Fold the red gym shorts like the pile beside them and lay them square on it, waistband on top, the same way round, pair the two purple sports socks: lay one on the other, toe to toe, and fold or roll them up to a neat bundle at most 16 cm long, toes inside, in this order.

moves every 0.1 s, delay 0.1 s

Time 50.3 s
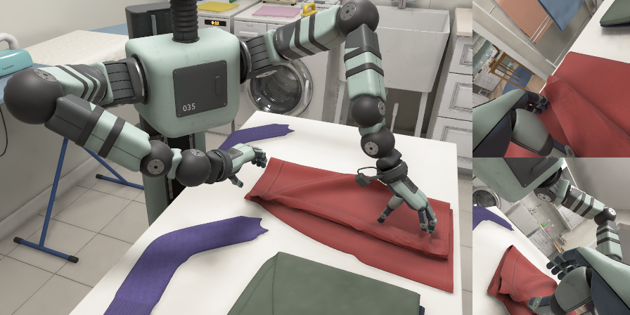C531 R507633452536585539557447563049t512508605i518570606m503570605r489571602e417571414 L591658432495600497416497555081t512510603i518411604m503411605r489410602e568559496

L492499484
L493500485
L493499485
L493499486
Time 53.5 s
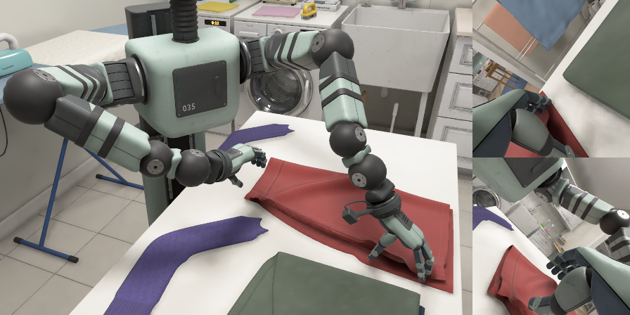C531 R507633452536585539557447563049t512508605i518570606m503570605r489571602e416571414 L579658403495600497415497553081t512510603i518411604m503411605r489410602e551571476

L498481499
L498474502500501500500
L498470506500502499500
L498471509500503497500
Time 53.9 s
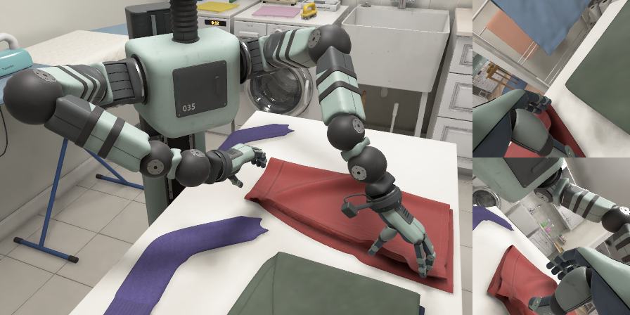C531 R507633452536585539557447563049t512508605i518570606m503570605r489571602e416571414 L578649402495600497416498554081t512510603i518411604m503411605r489410602e550565478

L498482507
L499493504500501499500
hold
hold
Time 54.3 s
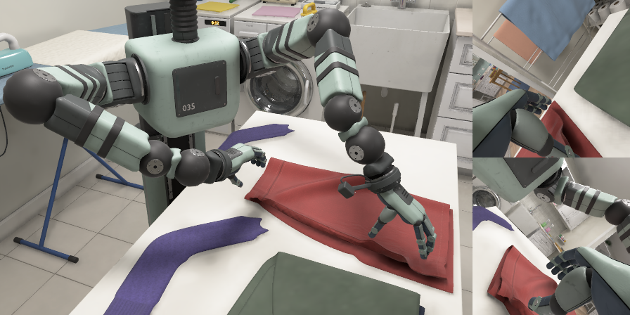C531 R507633452536585539557447563049t512508605i518570606m503570605r489571602e416571414 L577643404498600497417500556081t512510603i518411604m503411605r489410602e550561480

R497498498500503501500i500501500r500501500 L496500509500502500500
R494497494499507502500m500501500 L491499517500503500500
R493496491499509503500 L488498522500503500500
R492496491499509503500t501499500 L488499523500503500500
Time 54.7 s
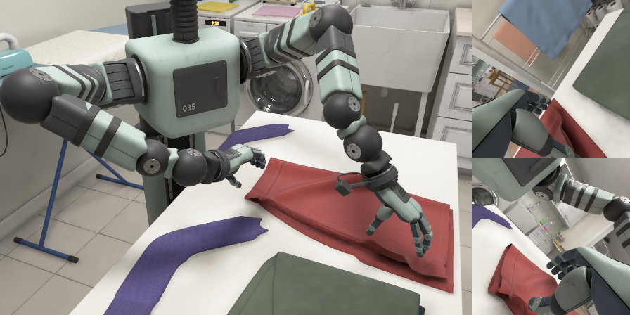C531 R506633450537586536562449559050t512508605i518571606m503571605r489571602e412569415 L575643408498600497419500559081t512510603i518411604m503411605r489410602e551556483

R492496489499510503500 L488501524500504500500
R492496488499511504500t500499500i500501500m500501500r500501500 L488501526500504500500e510490515
R491496487499511504500 L487501528500504500500
R491495487499512504500t500499500 L487501528500505500500
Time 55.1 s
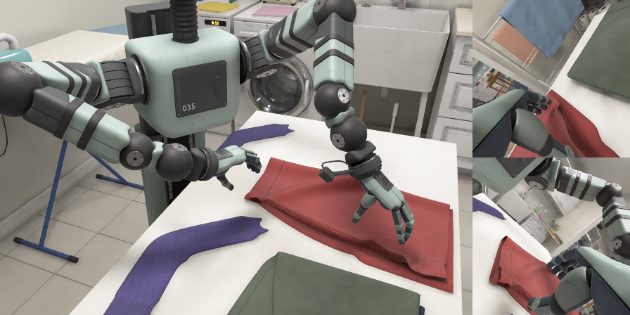C531 R502631444537588530573453549052t513507605i518571606m503571605r489572602e404567418 L570644418498600497422500563081t512510603i518411604m503411605r489410602e555551490

R490495486499513504500 L487501528500505500500
R490495486499513504500t500499500i500501500m500501500r500501500 L488502529500505500500
R490495485499513505500 L489505530500505501500
R490495484499514505500t500499500i500501500m500501500 L490509531501504501500
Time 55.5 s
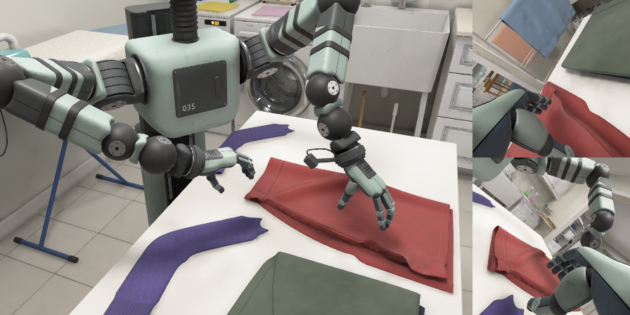C531 R498630438537590522583458535053t513506605i518572606m503572605r489572602e396566422 L564645430498600497427500568081t512510603i518411604m503411605r489410602e558547496

R489495484499514505500 L492514530501504501500
R489495484499514505500t500499500i500501500m500501500r500501500 L493516527501504501500
R489495483498514505500 L494516521500504502500
R489495484498515505500t500499500i500501500m500501500r500501500 L495515514500503502500
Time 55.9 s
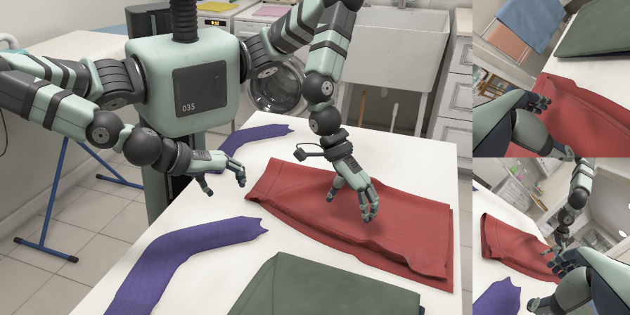C531 R493628430534593513592464518055t513506605i518573606m503573605r489573602e389564426 L561650442496600498431498573081t512510603i518411604m503411605r489410602e561548499

R490494484499514505500t500499500 L497513507500502501500
R490495484499514505500t500499500i500501500m500501500r500501500 L497512503
R490495484499514505500t500499500e492498506 L497510500
R490495485499514505500t500499500m500501500r501501500 L497508498
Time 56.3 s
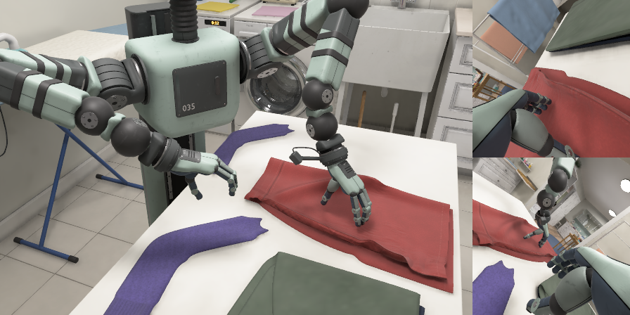C531 R489626422529596505596471498056t512505605i518574606m503574605r489574602e385563430 L559656444494600498433497574081t512510603i518411604m503411605r489410602e563551497

R490495485499513505500 L495504494
R490496486498512504500t500499500i500501500m500501500r500501500 L493501490
R491495487498511504500 L491500488
R492495487499511504500t500499500 L491499488
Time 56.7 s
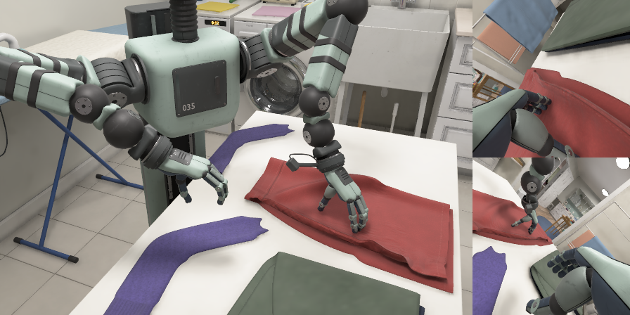C531 R484624416524597499595476481058t512504605i518574606m503575605r490575602e383561432 L557658441494600498433497574081t512510603i518411604m503411605r489410602e560552493

R493496488499511504500 L491499488
R493497489499510504500t500499500i500501500m500501500r500501500 L491500488
R493496491499509503500 L491500488
R494497492499508503500 L491499488
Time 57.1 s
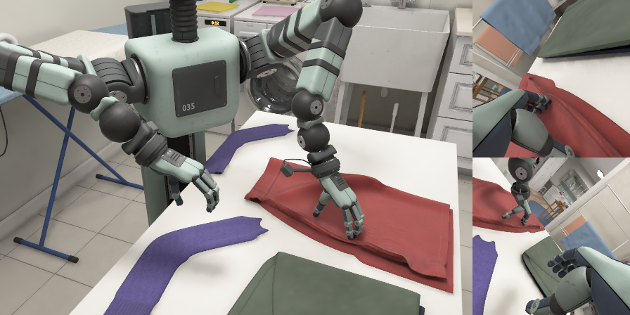C531 R481623411519598495593481468059t512504605i518575606m503575605r489575602e383559434 L553658436494600499433497574081t512510603i518411604m503411605r489410602e557553490

R497498496 L491499488
R499499499 L491500489
L491500488e494506492
L491499488e494507492
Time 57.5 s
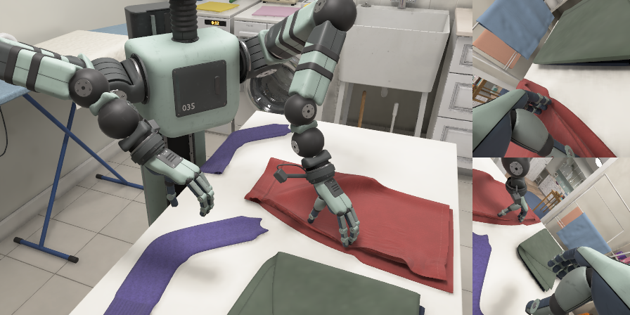C531 R479622408516599493591483462060t512503605i518575606m503576605r489576602e384557434 L549658430494600499433497574081t512510603i518411604m503411605r489410602e552555485

L491499489
L491499488
L491500488
L491499489
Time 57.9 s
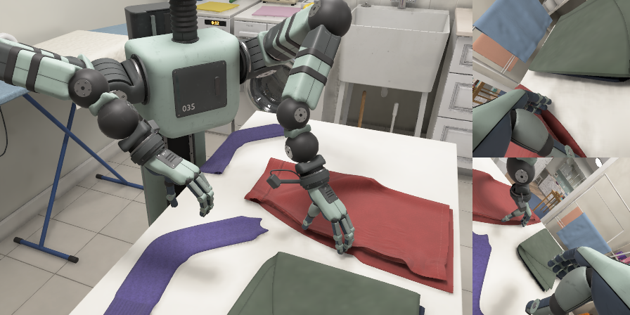C531 R479622408516599493591483462060t512503605i518575606m503576605r489576602e384557434 L545658424494600499433497574081t512510603i518411604m503411605r489410602e549556482

L494495492
L497489496
L500481502
L503474507
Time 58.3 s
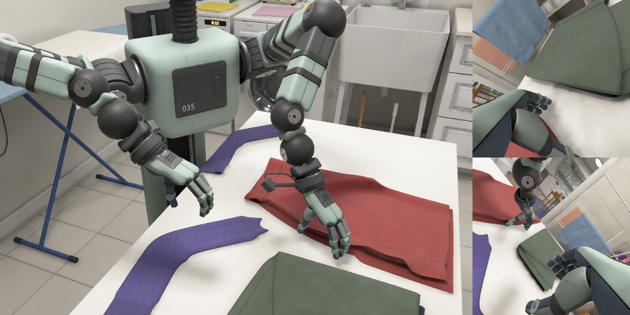C531 R479622408516599493591483462060t512503605i518575606m503576605r489576602e384557434 L543656421495600499433497574081t512510603i518411604m503411605r489410602e547556481

L509468513
L513465519
L516466525501500497500
L516470528502500495500
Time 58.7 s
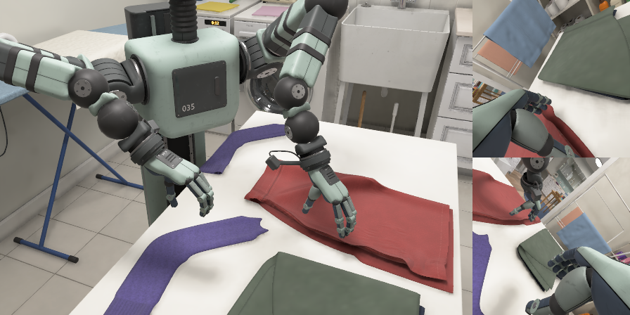C531 R479622408516599493591483462060t512503605i518575606m503576605r489576602e384557434 L546644425495600498433498574081t512510603i518411604m503411605r489410602e549547490

L511482519
R500499501 L504493508501500498500
hold
hold
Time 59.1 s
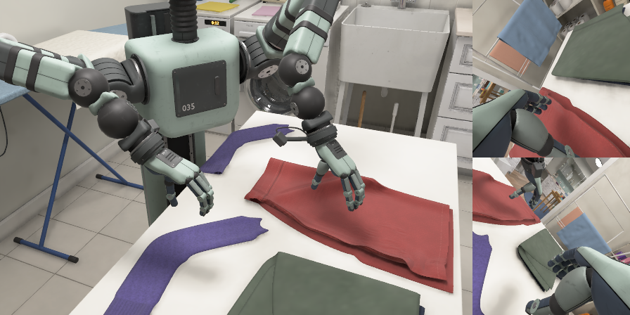C531 R479622408516599493591483462060t512503605i518575606m503576605r489576602e384557434 L551636433500600500433500574081t512510603i518411604m503411605r489410602e550540498

hold
hold
B500500503
B500500513
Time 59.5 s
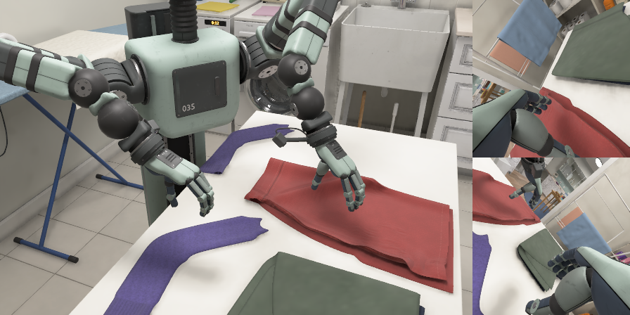C531 R479622408516599493591483462060t512503605i518575606m503576605r489576602e384557434 L551636433500600501433500574081t512510603i518411604m503411605r489410602e550540498

B500500527
B500500542
L502500501 B500500554
B500500564
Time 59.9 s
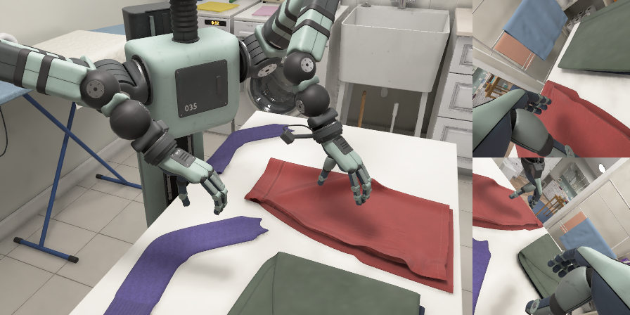C531 R487622409516599494593483469060t512503605i518575606m503576605r489576602e390557429 L557636439500600501428500570081t512510603i518411604m503411605r489410602e552540504

B500500571
B500500575
B500500576
B500500575
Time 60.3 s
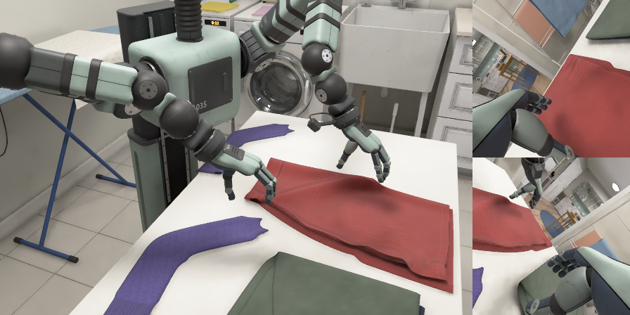C531 R514622418517599498598483491060t512503605i518575606m503576605r489576602e417557414 L575636463500600501414500551081t512510603i518411604m503411605r489410602e555540527

B500500571
B500500564
B500500553
B500500541
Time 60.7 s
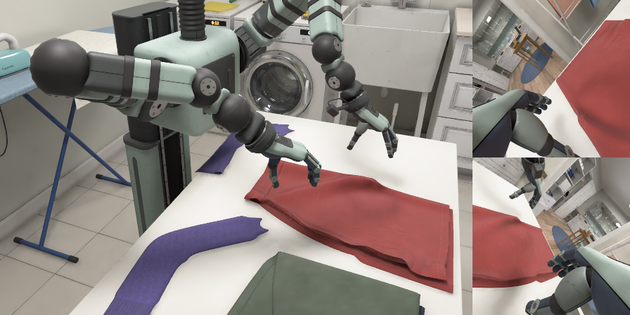C531 R532622429517599501598483508060t512503605i518575606m503576605r489576602e435557409 L584636484500600500406500535081t512510603i518411604m503411605r489410602e553540541

B500500528
B500500513
B494500503
B481500499
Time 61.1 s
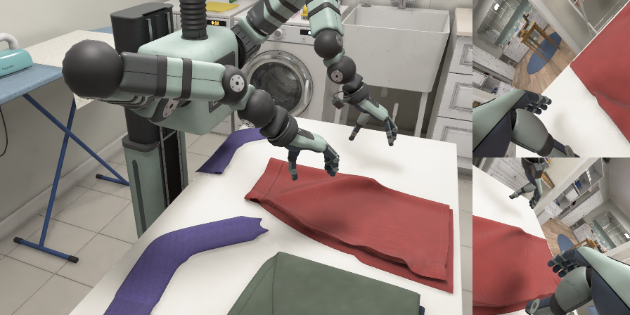C531 R540622436517599503597483517060t512503605i518575606m503576605r489576602e445557407 L587636495500600500404500527081t512510603i518411604m503411605r489410602e551540549

B466500500
B453499500
B444499500
B439499500
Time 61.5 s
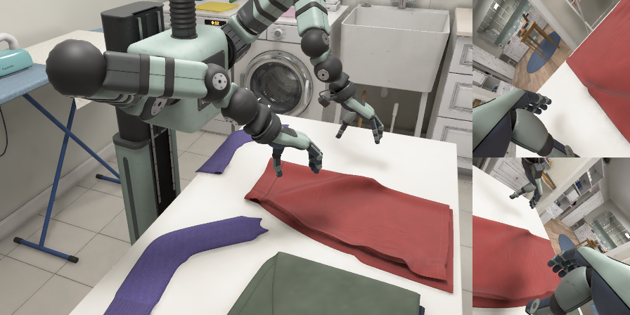C531 R527622443517599503597483517060t512503605i518575606m503576605r489576602e428557415 L574636502500600500404500527081t512510603i518411604m503411605r489410602e535540557

B441499500
B448499500
L502501500 B459500501
B472500501
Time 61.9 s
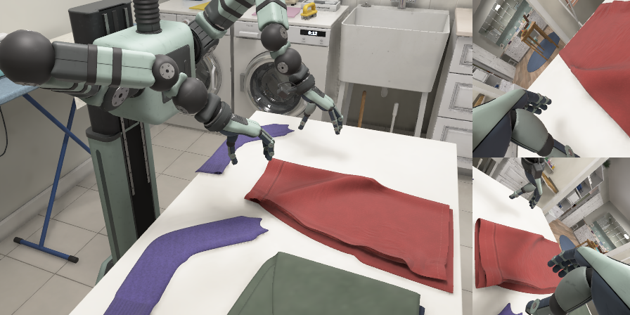C531 R505622453517598503597483517060t512503605i518575606m503576605r489576602e409557425 L552635512500600500404500527081t512510603i518411604m503411605r489410602e515540567

B487500500
hold
hold
hold
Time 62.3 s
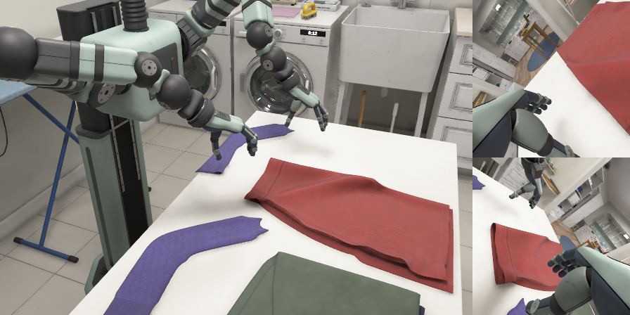C531 R501622455517599503597483517060t512503605i518575606m503576605r489576602e406557426 L548636515500600501404500527081t512510603i518411604m503411605r489410602e512540569

hold
hold
hold
hold
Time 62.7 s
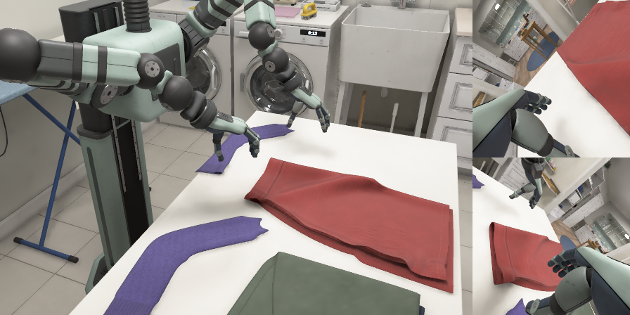C531 R501622456517599503597483517060t512503605i518575606m503576605r489576602e406557426 L548636515500600500404500527081t512510603i518411604m503411605r489410602e512540569

hold
R503504505500501500500 L494500497500503500500t501499500i500501500m500501500r500501500
R505508509500502501500 L487500494499505499500i500503501r500503500
R507511511500503501500 L483500492499507498500t500498501m500503500
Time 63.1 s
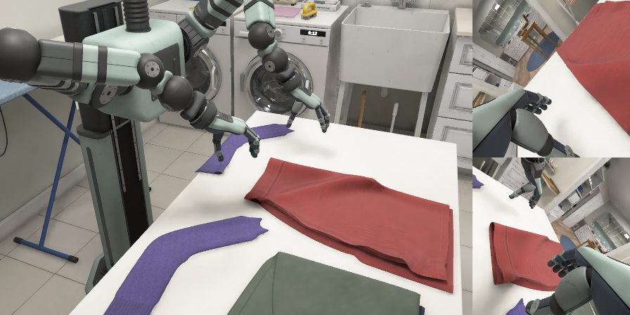C531 R501623456517599503597483517060t512503605i518575606m503576605r489576602e407557426 L547636514500600501404500528081t512510603i518411604m503411605r489410602e512540568

R508512512500503501500 L483502491499508498500t500496501i500504501m500501500
R508514512500503501500 L483503490499509499500m500504500r500503500
R508515512499504501500 L482504489499510499500t500491502i500504501m500501500r500505500
R509516512499504501500 L481505490499510498500t500498500i500501500r500502500
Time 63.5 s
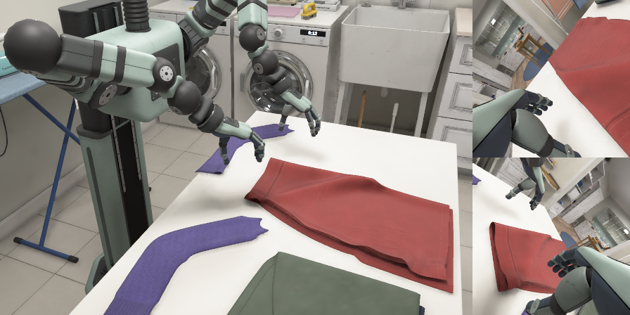C531 R505628460515599502598485513060t512503605i518575606m503576605r489576602e416554428 L540637510502600499408502539079t513506604i518416606m503413605r489414602e510539566

R509517512500504501500 L482506490499510498500t500497500i500504500m500503500r500504500
R508517511500504501500 L483507491499511498500t500498499m500505500r500504500
R507518509500505501500 L485509491499512498500t500497500i500503500r500506500
R507518508500505501500 L486510492498511498500t500496500i500503500m500505500
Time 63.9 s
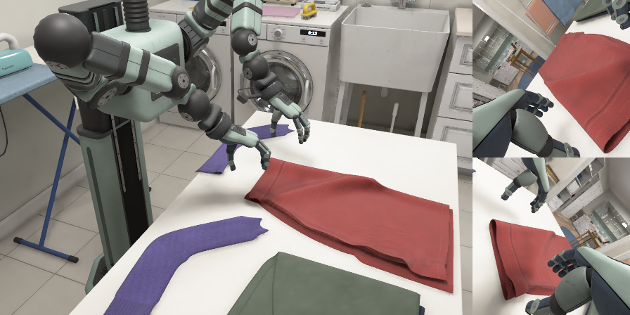C531 R509637465513599501599487506060t512503605i518575606m503576605r489576602e431552431 L532640505505600497416506554069t513501605i518420606m503418605r489420602e510541563

R506518508500504501500 L488510494498510498500i500503500m500505500r500503500
R505517507499503501500 L491510495499509499500i500503500m500505500
R504517505499502501500 L493511496499507499500t500491500i500503500m500502500
R503516504 L494513497499504499500t499500500i500499500m500501500
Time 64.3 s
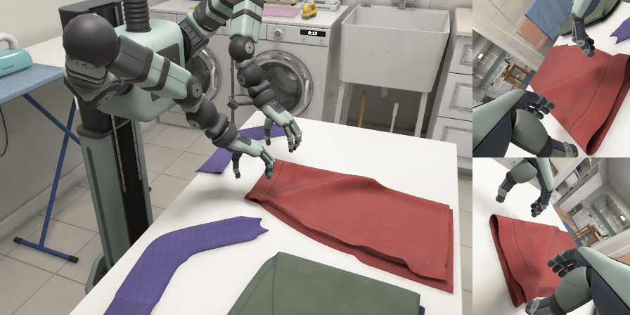C531 R512644468512599500599488501060t512503605i518575606m503576605r489576602e441554433 L528644501506600495425508565062t513498605i518424606m503423605r489423602e512544561

R502515503500501501500 L494514497499503499500t500496500i500502500m500502500
R502514503 L495515497500503500500t500503500i500500499m500501500
R502513503 L496515498500503500500
R501512502500501500500 L497514500i500499500
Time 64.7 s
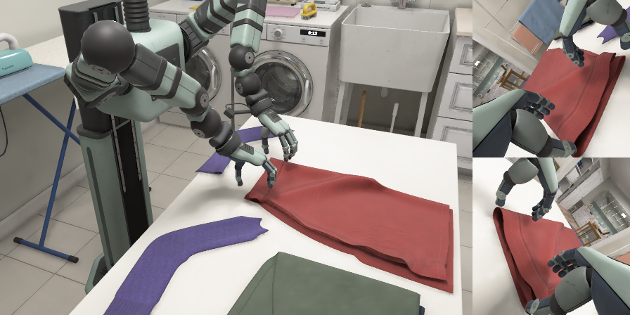C531 R513651469511599500599489499060t512503605i518575606m503576605r489576602e446557434 L526650500507600494428509569058t513495605i518425605m503425605r489423602e514548557

R500510501 L498512500499502499500
L499507500
R500501501
hold
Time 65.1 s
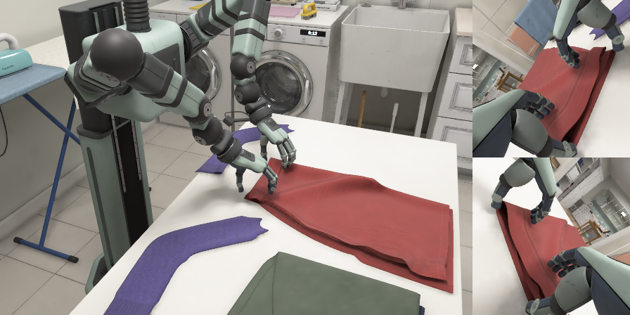C531 R513655469510599500599490499060t512503605i518575606m503576605r489576602e448559433 L526655499508599492429511570060t513497605i518424605m503425605r489423602e516551555

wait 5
R500499501
hold
hold
hold
R499500501 L499501501
R499502501 L498503500500500501500
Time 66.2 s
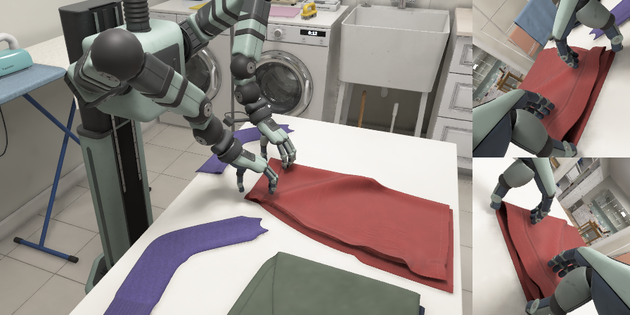C531 R514655469511599500599489499060t512503605i518575606m503576605r489576602e448559434 L526655499508599492429511570060t513497605i518424606m503425605r489423602e516551555

R499504501 L498505500
R499505501 L498505501
R499505501 L499504501
R500503501 L499503501e504506499
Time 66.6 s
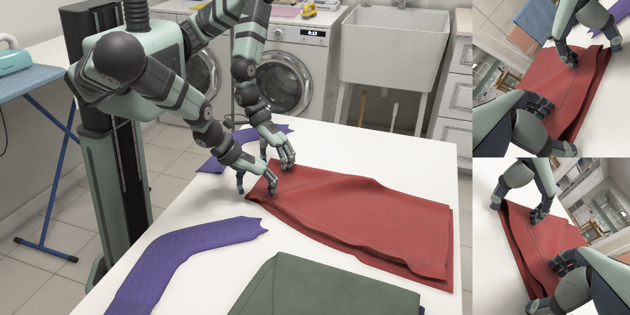C531 R513657469510599500599490499060t512503605i518575606m503576605r489576602e448560433 L525657499507599493429510570060t513497605i518424606m503425605r489423602e516552554

R500503501 L499503501e504506499
R499503501 L500503501e503505499
R499503501 L500503501e502505498
R499503501 L499503501e502504498
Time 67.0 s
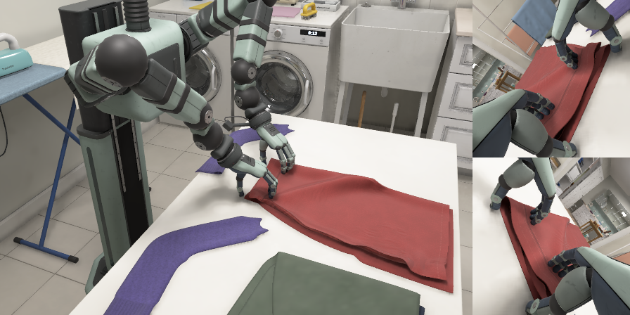C531 R513658469511599500599489499060t512503605i518576606m503576605r489576602e449562433 L525658499507599493429510570060t513497605i518424606m503425605r489423602e517554554

R499503501 L499503501e501504498
R499499501 L500498501e500500501
hold
hold
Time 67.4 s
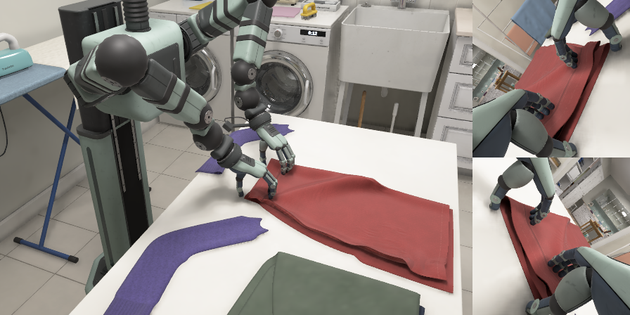C531 R513658469510599500599490499060t512503605i518576606m503576605r489576602e450562433 L525658499507600493429510570060t513497605i518424606m503424605r489423602e517554554

hold
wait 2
R500500501 L499500500
R500502500 L499502500
R500503500 L500503500
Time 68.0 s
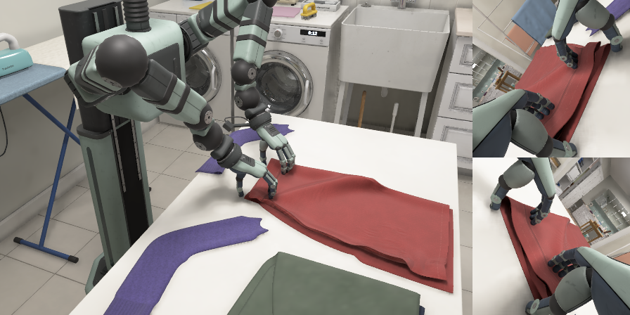C531 R514658469511599500599489499061t512503605i518576606m503576605r489576602e450562433 L525659499507599493429510570060t513497605i518424606m503424605r489423602e517554553

L500503501
L500504501
hold
Rt500501500 L500503501
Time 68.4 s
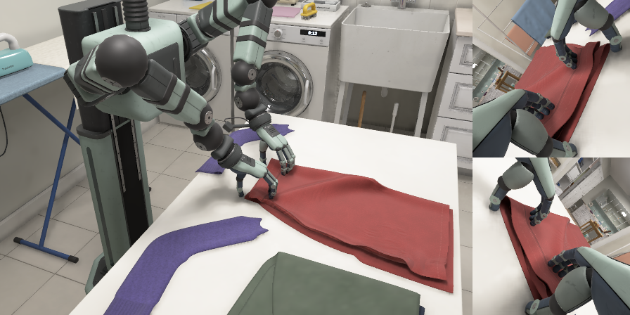C531 R514658469510599500599490499061t513502604i518576606m503576605r489576602e450562433 L525659499507599493429510570061t513498605i518424606m503424605r489423602e518554553

R499504501 Lt500499500
hold
Ri499500500
hold
Rt501502500
hold
Ri500500499
R500503500500500500500t501503501i500498500m500497500r500498500 Lt500497500i500503500m500502500r500503500
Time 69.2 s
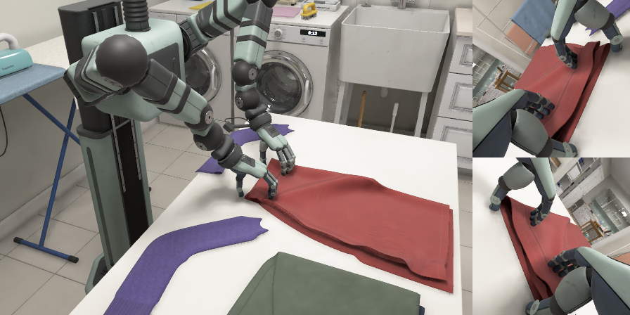C531 R514658469510599500599490499061t512502604i517576606m503576605r489576602e450562433 L525659499506600493429510570061t512498604i518424606m503424605r489423602e518555553

R501503500500500502500t501509501i500497500m500498500r500495500 L501503500501500500500t500492500i500504500r500506500
R502503500t501518500i500492501m500495500r500494500 Lt501482499i500509500m500505499
R502503500t502530496i500486500m500492499 L502503499t502469496i500515499m500509499r500505500
R502502501t502527495i500487499 L502502499t502471495i500515498m500510499r500505500
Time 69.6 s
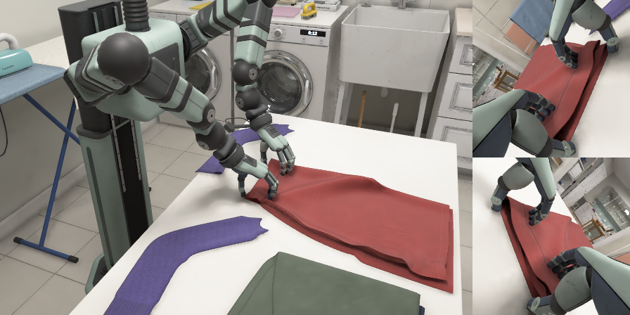C531 R514659469508600500600492498042t513516604i518570606m503572605r489571602e451562434 L526659499506600494429508570041t513484604i518432605m503429605r489429602e518555553

R501502501t502529490i500480496m500487498r500495500 Lt502474492i500518496m500513498r500507500
R500503501499499500500t501515495m500488499r500492500 L500502501t501489497i499513498m500511499r500509500
Rt500502500i500490498r500490500 L500502501500500499500t499500501i500507499r500510500
R499502500500500500500t499494503i499496500m500497500 L501502501t499506503i500502500m500503501
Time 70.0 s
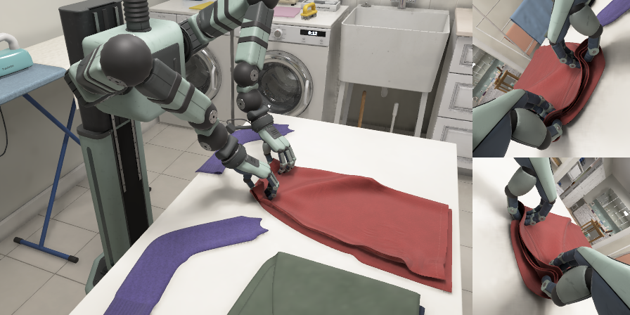C531 R516659469509600500600491499007t515539598i518557604m503560604r489563603e451562434 L527659497507600493429510570009t515464600i517444604m503441604r489439602e518555553

R500502500500500500500t498487505i500501501m500501501r500499500 L501502501500500499500t498511504i500498501m500499501r500501500
R501503500500500499500t498484504i500503501 L501503500t498514503i500495501m500497501r500497500
R501503500t499484503i500505501m500502501 L501503500500500499500t499514503i500494502m500496501r500496500
R502503500t499491502i500503501m500500501r500499500 L502503500t499509502i500496502m500499502r500500501
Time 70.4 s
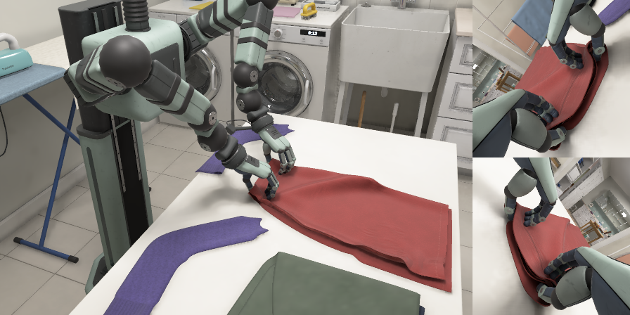C531 R516659469511599500599489499022t513524603i518558604m503560604r489562603e451563433 L527659497508599492429511570023t513477603i518443604m503440604r489439602e518556552

R502503500499500500500t500494501 L502503500499500499500t500506501i500497501m500500501r500501500
R502504500499500499500t500499501i500499501m500498501r500496500 Lt500501501i500501501m500503501r500503500
R501504500500500498500t500504500i500499500m500499500r500495500 L501504500499500499500t500494499i500503499m500502499r500505500
R501503500t501517496i500492498m500496499r500495500 L502504500t501481495i500510497m500505498r500506500
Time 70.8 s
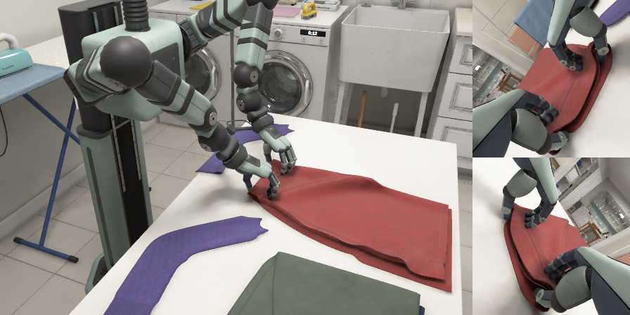C531 R517658469513599500599487499024t513521604i518558605m503558605r489558603e451563433 L527659496510599490430514570025t513480604i518443605m503441606r489441602e518556552

R502503500500500499500t503529489i500485495m500492497 L502504499499500499500t503469489i499516495m500508497r500505500
R503502500500500498500t503528487i499483494m500491497r500497500 L502502499499500498500t503471487i499516494m500508497r500504500
R501502501t502519491m500492498r500497500 L501501501499500498500t502481490i500514495m500507498r500503500
R500502501499500498500i499486496r500497500 L500502501t502482491i500514495m501507498r500503500
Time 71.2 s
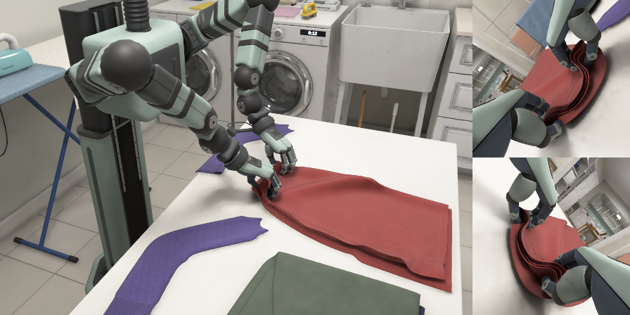C531 R518659469515599500599485499000t514539599i517553603m503553603r489554603e451564433 L529659495512599489430516569003t514463600i517448603m503447603r489447602e518556551

R501502501499500498500t502515493m500494499r500497500 L501502501499500499500i500515495r500503500
R501503501500500498500t503516492i500484495m500493498r500497500 L502502500499500499500t502481490i499516495m500507498r500503500
R501503500500500498500t503517491i500483494m501493498r500497500 L502503500499500498500t502480489i499516494m500508498r500503500
R502502500t503518491m501493498r500497500 L502503499499500498500i499517494r500503500
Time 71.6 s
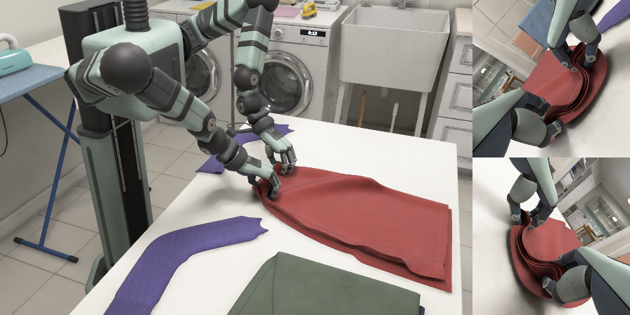C531 R519659469519598500598481499000t514539600i517552604m503551604r489551603e451565432 L529659495513598487430518569003t515464601i518449604m503448604r489449603e518557551

R502503500500500499500t503518490i500482493m501492497r500497500 L502503500499500499500t502479488i499517493m501508497r500503500
R502503501500499499500t502519490i499482493 L502503500499499499500
Rr500498499 Lt502478488i499518493m500508497r500502499
R500503500500500500500 L500502501500500500500
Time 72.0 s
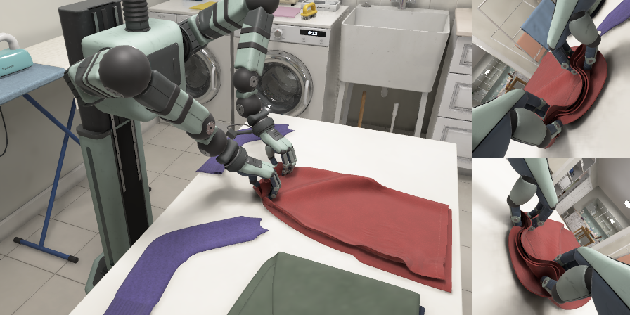C531 R520659469521598500598479499000t514540600i518552605m504549604r489548602e451567432 L530660494516598485430522568002t514464601i516449605m504449604r489452603e518558550

Rt502519489i499481492m500493497
Rr500499500 L500503502t503477488i501519492m501508497r500502500
hold
Rm500492497
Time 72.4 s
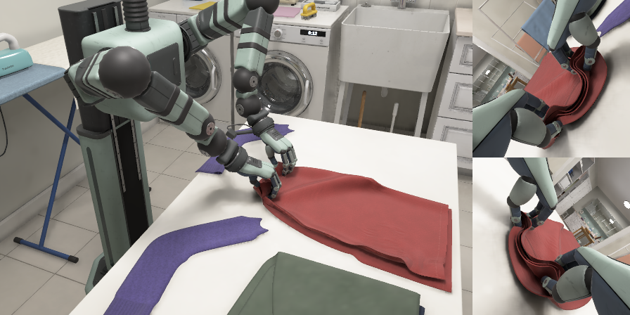C531 R520659469521598500598479499000t514540600i518552605m504549604r489547602e451567431 L529659494516598485431522569001t514464601i513449605m504450604r489453603e518558550

Lm500508497
Rt502520489 Lt503477487
Lr500502499
R498501501r500499500 L500501502500500500500
R496498501499500499500i499480492 L499498504499500499500
R495495502499500498500 L498495506
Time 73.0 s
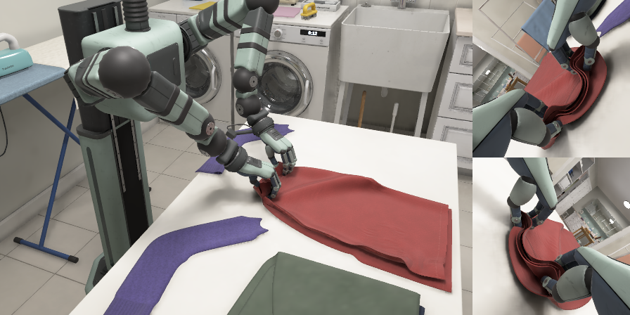C531 R520659469521598500598479499000t514540601i518552605m503549604r489547602e451567432 L529659494516598485431522569001t514463602i513449605m503450604r489453602e518558550

R494493503500500497500t502520488m501491496r500498500 L496493507498500498500
R493492504500500497500t501520488i492484493 L495492507497500497500m501509496
R492493504500500496500t501520488 L494492507
R491494505500500497500 L493493507498500498500
